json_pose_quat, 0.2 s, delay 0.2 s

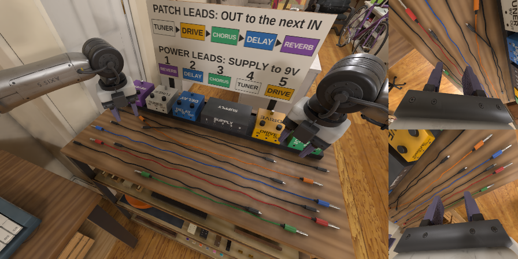R 545 -158 195, 10 5 -99, -57 -82 -10, 45. L 579 319 164, 2 -1 -100, 62 -78 2, 43. Base. Camera 237 19 517, 66 16 -73, 23 -97 0
{"right": {"position": [0.545, -0.158, 0.195], "rotation": [0.037, -0.952, 0.300, -0.042], "gripper": 0.045}, "left": {"position": [0.579, 0.319, 0.164], "rotation": [0.009, 0.944, 0.329, 0.009], "gripper": 0.043}, "base": [0.000, 0.000, 0.000]}

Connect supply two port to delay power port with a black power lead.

{"right": {"position": [0.571, -0.232, 0.147], "rotation": [0.068, -0.842, 0.529, -0.075], "gripper": 0.017}, "left": {"position": [0.617, 0.317, 0.132], "rotation": [0.015, 0.832, 0.554, 0.021], "gripper": 0.017}}
